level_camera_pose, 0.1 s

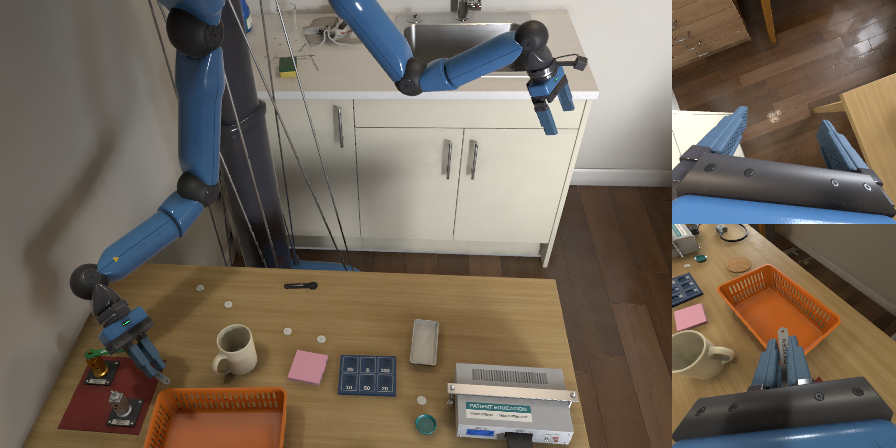R -444 1022 661, 56 61 -56, -58 -19 -79, 14. L 499 855 1230, 41 89 -19, -60 11 -80, 94. Base. Camera 1183, -5 69 72, 100 7 0
R389755415556561444442481421014 L625714558541589481440511420094 B500500500

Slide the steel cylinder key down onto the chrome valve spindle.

R377760419556564447438490422000
